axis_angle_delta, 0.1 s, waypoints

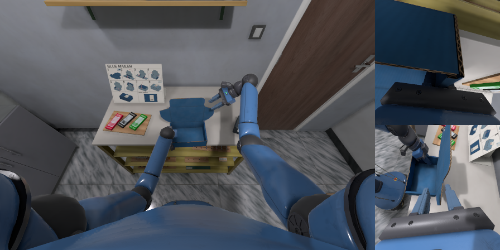R 651 -146 1051, 1 69 -72, 94 24 24, 39. L 593 114 827, 54 3 -84, -5 100 0, 13. Base. Head 0 55. Camera 101 0 1628, 57 0 -82, 0 -100 0

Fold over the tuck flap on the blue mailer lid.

right position: 1.0 0.5 1.0; rotation: 0.57 0.73 -0.37 9.6
left position: 0.1 0.0 -0.2; rotation: -0.07 0.98 0.19 0.4; gripper: 0.9
base: 0.0 0.0 0.0
head: 1.0 0.1
